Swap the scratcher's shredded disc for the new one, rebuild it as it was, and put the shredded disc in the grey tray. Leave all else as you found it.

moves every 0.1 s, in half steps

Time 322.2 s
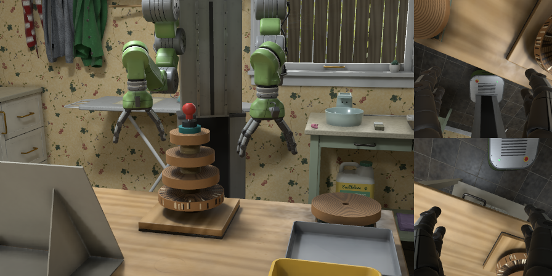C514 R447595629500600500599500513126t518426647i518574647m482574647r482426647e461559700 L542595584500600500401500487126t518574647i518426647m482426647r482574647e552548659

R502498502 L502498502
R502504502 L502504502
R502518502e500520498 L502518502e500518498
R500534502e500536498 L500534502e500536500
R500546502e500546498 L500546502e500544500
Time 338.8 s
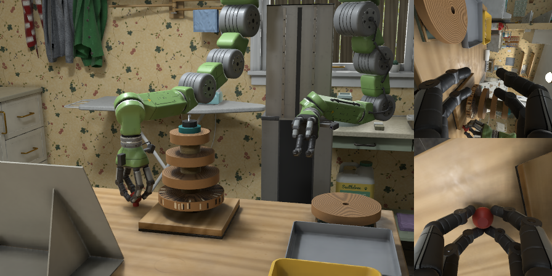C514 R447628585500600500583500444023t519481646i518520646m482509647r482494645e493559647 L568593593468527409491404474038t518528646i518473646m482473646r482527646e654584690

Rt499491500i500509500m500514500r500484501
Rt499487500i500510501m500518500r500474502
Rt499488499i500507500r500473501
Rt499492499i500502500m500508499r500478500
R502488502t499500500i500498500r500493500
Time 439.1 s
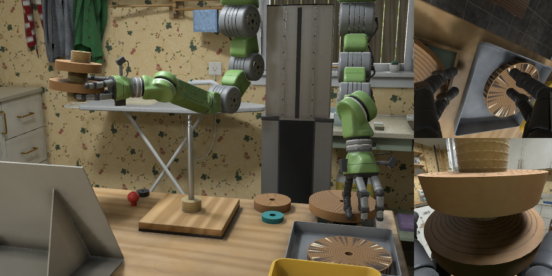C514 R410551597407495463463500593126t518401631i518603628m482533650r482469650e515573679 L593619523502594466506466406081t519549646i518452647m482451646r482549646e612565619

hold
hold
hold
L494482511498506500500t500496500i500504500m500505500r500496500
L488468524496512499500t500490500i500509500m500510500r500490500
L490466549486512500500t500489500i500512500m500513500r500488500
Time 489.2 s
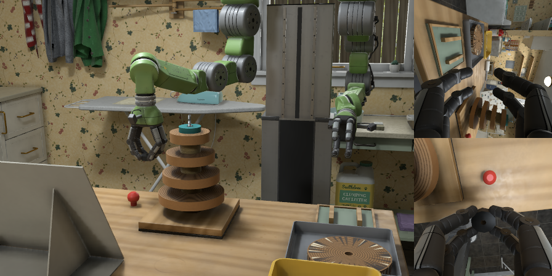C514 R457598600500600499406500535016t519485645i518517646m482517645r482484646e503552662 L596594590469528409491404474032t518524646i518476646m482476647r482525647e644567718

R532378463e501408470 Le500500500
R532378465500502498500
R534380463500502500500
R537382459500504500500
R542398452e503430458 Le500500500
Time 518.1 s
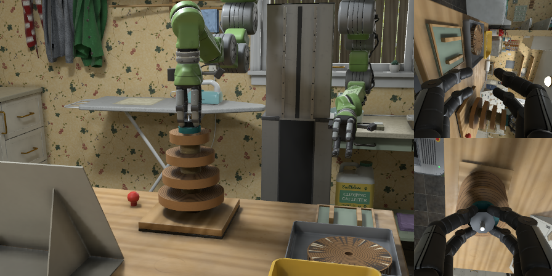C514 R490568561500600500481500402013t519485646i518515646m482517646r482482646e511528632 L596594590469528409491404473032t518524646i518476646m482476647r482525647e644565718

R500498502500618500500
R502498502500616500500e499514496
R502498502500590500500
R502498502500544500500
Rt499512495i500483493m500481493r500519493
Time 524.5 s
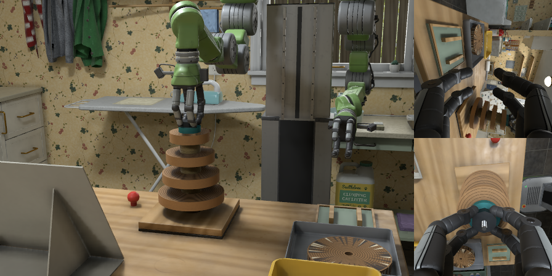C514 R489568561500600500541500591016t519486646i518518645m482519646r482484645e511527632 L596594590469528409491404473032t518524646i518476646m482476647r482525647e644565718

R504498503500618500500e501504496
R504498503500618498500e500494500 Le500506498
R504498503500618498500e500494498
R504498501500618500500e501500496
R504498501500618500500e501502496
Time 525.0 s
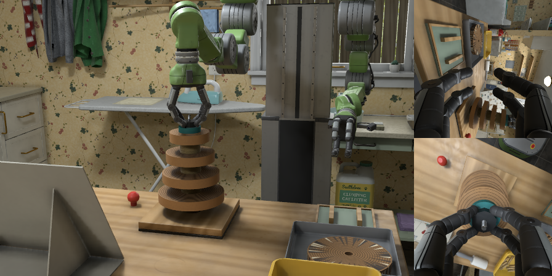C514 R489568561500600500600500502016t519486646i518518645m482519646r482484645e511528632 L596593590469528409491404474032t518524646i518476646m482476647r482525647e644566718

R504498501500616498500e501500496
R504498499500616498500e499500496
R504498499500618500500e500500498
R504498499498618500500e500500498
R502498498498618500500e500500500
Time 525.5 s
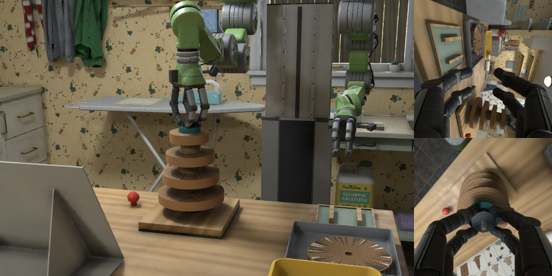C514 R489568562500600500546500411016t519485646i518517645m482518646r482484645e511528632 L596594590469528409491404473032t518524646i518476646m482476647r482525647e644565718

R502498498498618500500m500488496e500498500 Le502506500
R502498498498618500500e500500500
R502498498498618500500
R500498498500618500500e499514496
R500500498500618500500i501491497
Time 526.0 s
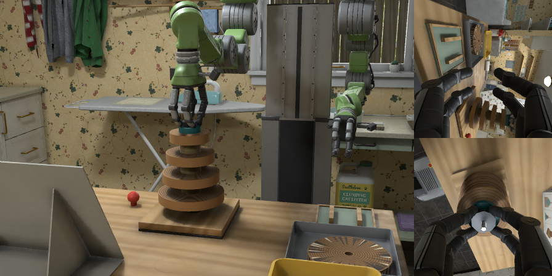C514 R490568561501600500441501420016t519485646i518517645m482519646r482484645e510529631 L596593590469528409491404474032t518524646i518476646m482476647r482525647e644566718

R500498498498592502500
R500498500498546502500
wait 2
Rt500509496i500493497m500490496r500507497
Rt500503499i500498499m500496499r500503499
Rt500499500i500501500m500501500r500499500
Rt500499500m500501500r500499500
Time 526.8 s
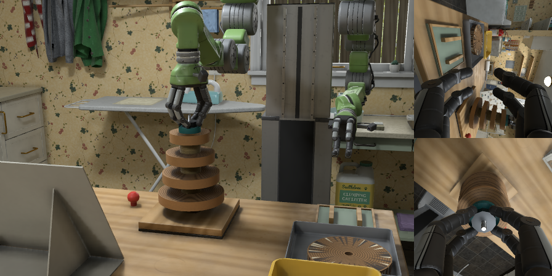C514 R490568561500600500413500450017t519484647i518517645m482520646r482484645e510532631 L596594590469528409491404474032t518524646i518476646m482476647r482525647e644566718

Rt500498500i500502500m500502500r500498500
R500500500500502500500t500498500i500503500m500502500r500498500
Rt500493500i500507500m500506500r500494500
Rt500486500i500515501m500511501r500485501
Rt500484500i500515501m500512501r500481501
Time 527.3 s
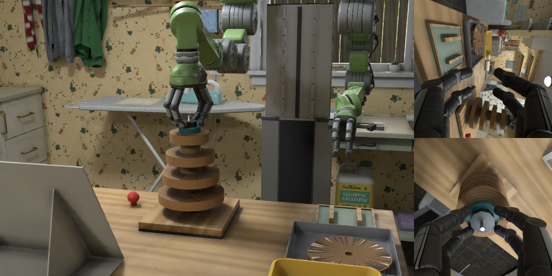C514 R489569561501600500413500451040t519472647i518528646m482529647r482474646e510532631 L596594590469528409491404473032t518524646i518476646m482476647r482525647e644566718

Rt500490500i500508501m500508500r500487501
Rt500499500i500501501m500502500r500495501
Ri500499500m500499500r500502500
Rr500503500
Rt500501500
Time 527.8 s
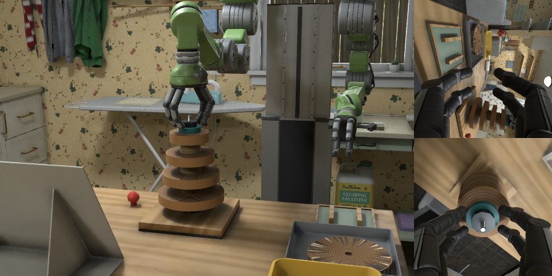C514 R490569561500600500413500451049t519467647i518532647m482532647r482467646e510532631 L596594590469528409491404474032t518524646i518476646m482476647r482525647e644565718

R502494502
R502476502r500501500
R497456504500496500500
R482448513500480500500
R466452525500458500500
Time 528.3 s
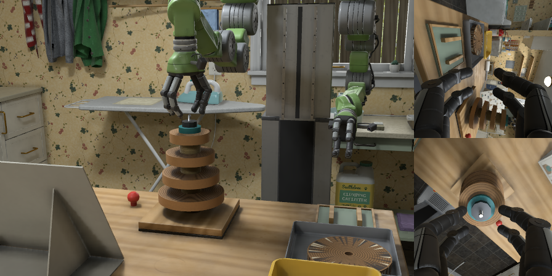C514 R487560563501600500419500442048t519468647i518532647m482532647r482468646e509525631 L596594590469528409491404473032t518524646i518476646m482476647r482525647e644565718

R441472539500432500500
R423492550500410500500
R416502553500402500500
R416508553500400502500e465494531
R419522551502400502500e465512529
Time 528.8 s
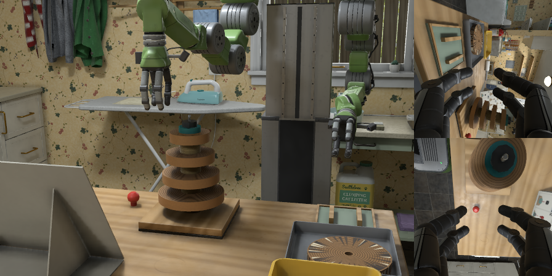C514 R465559576500600499492499400048t519468647i518532647m482532647r482468646e501519640 L596594590469528409491404474032t518524646i518476646m482476647r482525647e644565718

R425542550502404500500e466532523
R438572543502414500500e472554522
R452598533500428502500e483566519
R468614521500444502500
R479618515500458502500
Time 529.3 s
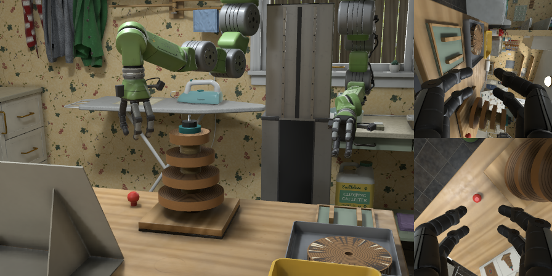C514 R451584584501600500558500418048t519468647i518532647m482532647r482468646e494534646 L596594590469528409491404473032t518524646i518476646m482476647r482525647e644565718

R486622514500462502500
R486620512498464502500
R486608510498468500500
R488592510500472502500
R493566507498480502500
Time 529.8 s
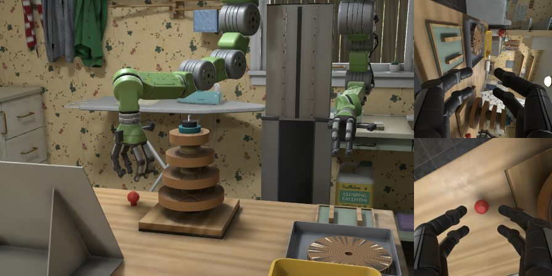C514 R447613587501600501580500440048t519468647i518532647m482532647r482468646e493548648 L596594590469528409491404473032t518524646i518476646m482476647r482525647e644565718

R497542504498488502500
R500518502
hold
hold
R502512502t500503500i500497500m500497500r500503500
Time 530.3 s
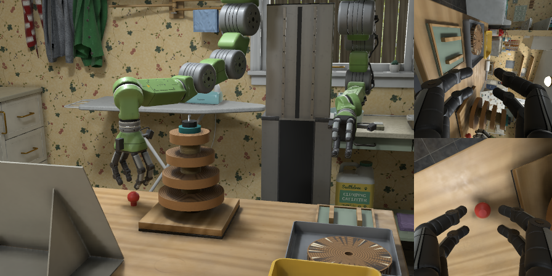C514 R446617587500600500582500443048t519468647i518532647m482532647r482468646e493551649 L596594590469528409491404473032t518524646i518476646m482476647r482525647e644565718

R502528502500498500500t500505500i500495500m500495500r500505500
R502536500t500505500m500495500
R500540498t500505500i500495500m500495500r500505500
R502534500t500505500i500495500m500495500r500505500
R502524502t500501500i500498500m500499500r500501500
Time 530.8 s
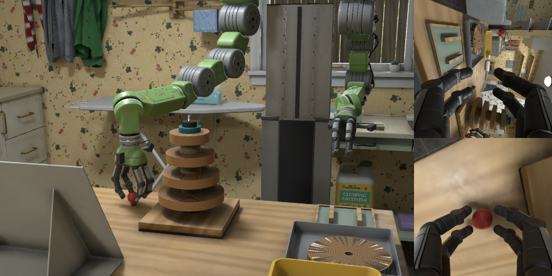C514 R446627587501600501582500443034t519475647i518526647m482525647r482475646e492554648 L596594590469528409491404473032t518524646i518476646m482476647r482525647e644565718

R502510502t500504499i500494499m500493499r500506499
Rt500502500i500498500m500498500r500502500
Rt500504499i500495499m500494499r500505499
Rt499500500i500500501m500501500r500500501
Rt500502500i500499500m500498500r500501500
Rt500504501i500496501m500496501r500504501
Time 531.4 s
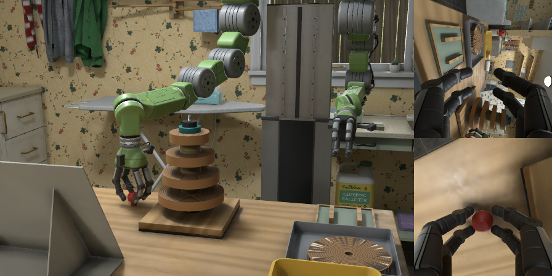C514 R446629587500600500582500443026t518479646i518521646m482520646r482479646e493554648 L596594590469528409491404473032t518524646i518476646m482476647r482525647e644565718

Ri500495500m500496500
Rt500505500i500495500m500495500r500505500
Rt500506500i500494500m500494500r500506500
Rt500506500r500506500
Rt500502499i500497499m500497499r500504499
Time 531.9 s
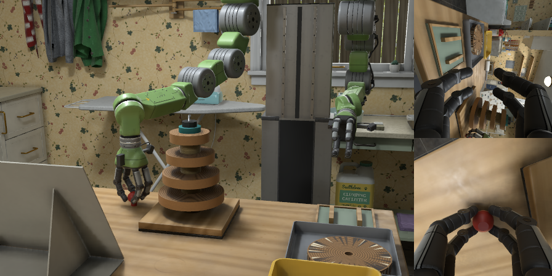C514 R446628587500600500582500443015t519486648i518516648m482516648r482484648e493554648 L596594590469528409491404474032t518524646i518476646m482476647r482525647e644565718

Rt500505497i500491496m500492496r500508496
Rt500507496i500487494m500487494r500512494
Ri500488495m500488495
Ri500490496m500490496r500510496
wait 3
R502496500e500494500
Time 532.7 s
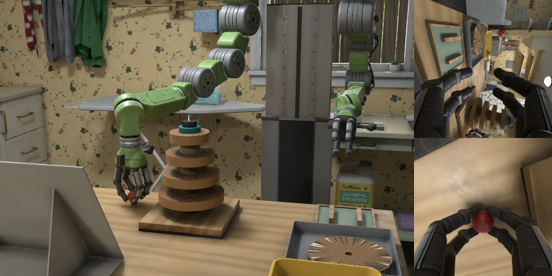C514 R446629587500600500582500443011t519487646i518514646m482513646r482486646e493554648 L596594590469528409491404473032t518524646i518476646m482476647r482525647e644565718

R502478500e502488500 Le501496496
R502456500e504484503 Le501498496
R509428497500498500500e506478503 Le502500500
R515404494500496500500e508468499 Le502500500
R520388491500494500500e509456495 Le502500500
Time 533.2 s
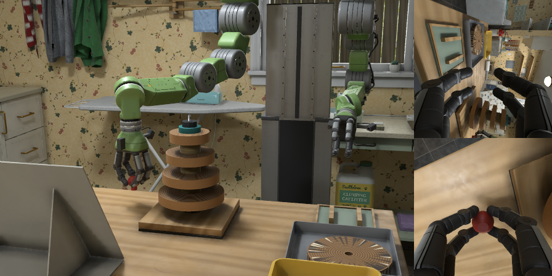C514 R448614586500600499583500445011t519487646i518514646m482513646r482486646e494549649 L596594590469528409491404474032t518524646i518476646m482476647r482525647e644565718

R524380490502492500500
R526376488502492500500 Le500510500
R527374486502492498500
R527374486502492498500
R527372486500492498500
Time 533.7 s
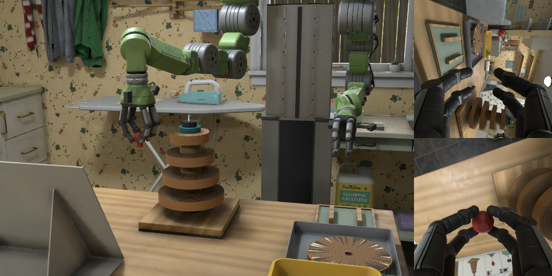C514 R454581583499600499587500451011t519487646i518514646m482513646r482486646e496533646 L596593590469528409491404474032t518524646i518476646m482476647r482525647e644566718

R531378485500492498500e506426477
R540386478502490500500e508430475 Le501494496
R560412467502486500500e520448467
R576442458502484498500
R585472451500484498500
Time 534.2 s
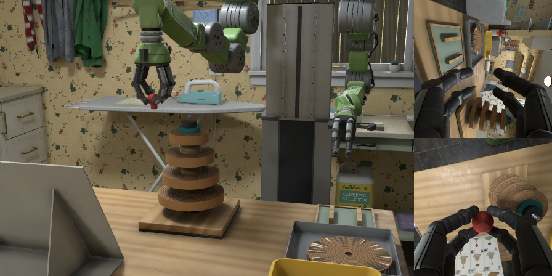C514 R468555575500600500592500461011t519487646i518514646m482513646r482486646e501518639 L596594590469528409491404474032t518524646i518476646m482476647r482525647e644565718

R589492450500482500500
R585502453500484500500
R572502459498486500500
R551502472498490500500
R533500485498494500500
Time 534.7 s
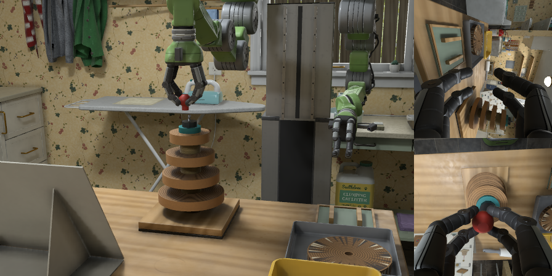C514 R488555562500600500596501474011t519487646i518514646m482513646r482486646e510517632 L596594590469528409491404473032t518524646i518476646m482476647r482525647e644565718

R517498495
hold
hold
hold
hold
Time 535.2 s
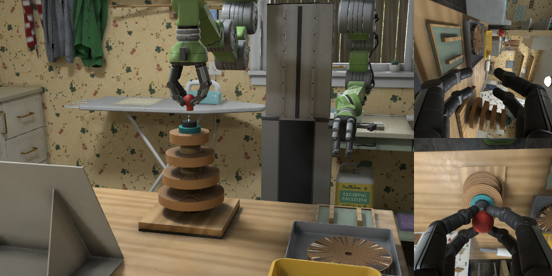C514 R490555561500600500597500475011t519487646i518514646m482513646r482486646e511517632 L596594590469528409491404473032t518524646i518476646m482476647r482525647e644565718

hold
R499500504
R499500504500498500500
Rt499506498i501490496m501491497r501509497
R502498502500500500500
hold
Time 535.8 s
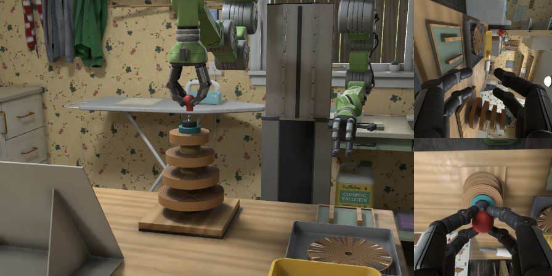C514 R490555561500600500597500475011t519487646i518514646m482514646r482486646e511517632 L596594590469528409491404473032t518524646i518476646m482476647r482525647e644565718

Rt499508497i501487495m501488496r501512495 Le500508500
R500504502501500496500t499514494i501479490m501479491r501521490
R498512502499500492500t499518491i501474486m501475487r501526486
R498514502499500494500i501474486m501475487r501526486
R497516504i501475487m501476487r501525487
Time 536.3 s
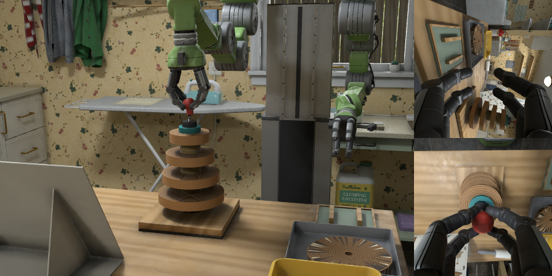C514 R490558561504600500597496475008t519488645i518512645m482512645r482488645e509519631 L596594590469528409491404474032t518524646i518476646m482476647r482525647e644566718

R499518504i501475487m501476488r501525488
R502518502i501475487m501476488r501525488
R504516503
R502516502
R502518502
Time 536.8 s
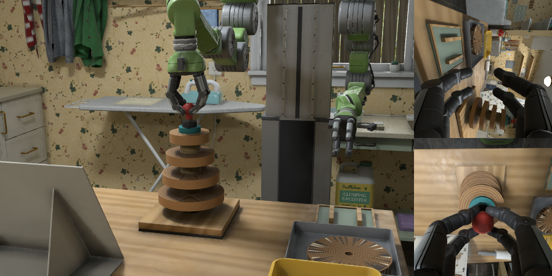C514 R489561561503600499597496475008t519488645i518512645m482512645r482488645e509523631 L596593590469528409491404474032t518524646i518476646m482476647r482525647e644566718

hold
hold
R502508502
R502502502
R502496502
R502492502
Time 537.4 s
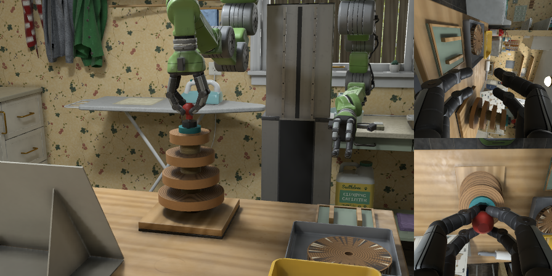C514 R489561561504600500597496475008t519488645i518512645m482512645r482488645e509522631 L596594590469528409491404473032t518524646i518476646m482476647r482525647e644566718

R502490502
hold
hold
R502494502t500509496i501487494m501487494r501513494
R504498503t500500499i500499500m500499500r500501500
Rt500499500i500501500m500501500r500499500
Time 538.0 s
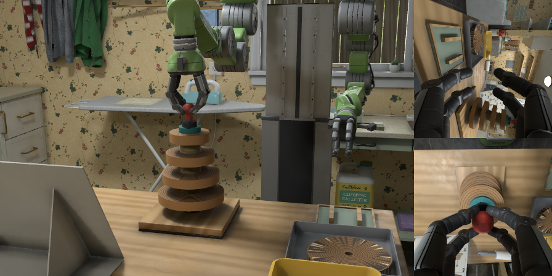C514 R489560561504600500597496475009t519488645i518513645m482513645r482487645e509522631 L596594590469528409491404473032t518524646i518476646m482476647r482525647e644566718

Rt500499500i500501500m500501500r500499500
R502500502t500499500i500502500m500502500r500499500
Rt499498500i500503500m500503500r500498500
Rt499490500i500510500m500511500r500490500
R502496502t499482500i500518500m500519500r500482500
R499480504t500478500i500520500m500520500r500477500
